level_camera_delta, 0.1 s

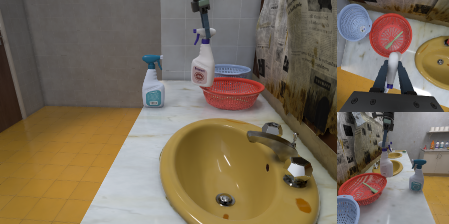R 158 76 1041, 23 96 17, 9 15 -98, 25. Camera 1224, 0 37 93, 100 1 0

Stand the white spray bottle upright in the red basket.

R543497529501512500475
